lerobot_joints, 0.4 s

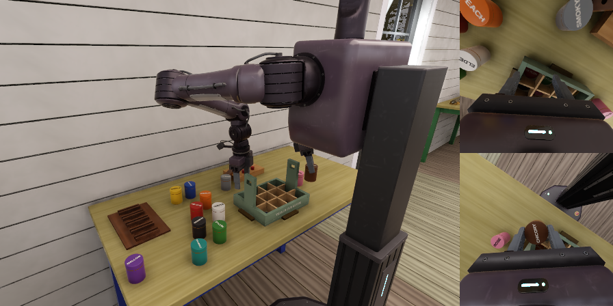R joints 98 23 -118 136 -73 5 162, 202 -130 156, -24 -19 -95, -61 79 0, 45. L joints 85 31 -111 111 -67 -10 11, 360 88 92, -4 -4 -100, 39 -92 2, 68. Torso joints 830. Base. Camera -340 669 575, 75 -55 -37, -60 -80 0
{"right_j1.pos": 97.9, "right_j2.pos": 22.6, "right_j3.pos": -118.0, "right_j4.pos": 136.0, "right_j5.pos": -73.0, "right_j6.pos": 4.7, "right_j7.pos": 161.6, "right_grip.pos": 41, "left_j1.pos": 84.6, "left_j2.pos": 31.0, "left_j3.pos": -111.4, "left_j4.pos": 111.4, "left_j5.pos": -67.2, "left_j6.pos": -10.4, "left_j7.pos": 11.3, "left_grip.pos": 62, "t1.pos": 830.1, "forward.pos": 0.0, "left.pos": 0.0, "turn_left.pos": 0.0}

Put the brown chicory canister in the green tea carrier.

{"right_j1.pos": 102.6, "right_j2.pos": 9.1, "right_j3.pos": -112.0, "right_j4.pos": 128.9, "right_j5.pos": -71.7, "right_j6.pos": 14.7, "right_j7.pos": 163.8, "right_grip.pos": 36, "left_j1.pos": 85.2, "left_j2.pos": 53.6, "left_j3.pos": -114.2, "left_j4.pos": 125.5, "left_j5.pos": -65.4, "left_j6.pos": -14.0, "left_j7.pos": 16.9, "left_grip.pos": 62, "t1.pos": 830.2, "forward.pos": -0.1, "left.pos": 0.0, "turn_left.pos": 0.0}
